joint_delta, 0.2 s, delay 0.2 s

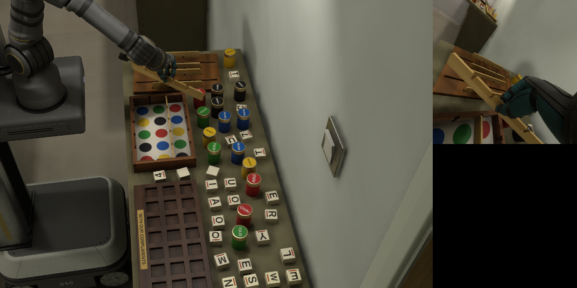R joints 43 9 21 122 51 47 -106, 431 -35 107, 4 4 -100, 67 74 6, 0, tips 13 32 105, 17 45 106, 4 46 105. Torso joints 489. Base. Camera 338 -1231 1139, 14 66 -74, 98 -18 3

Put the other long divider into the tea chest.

R540428458581562439532499t501508498i500494498m500497499 B500500500
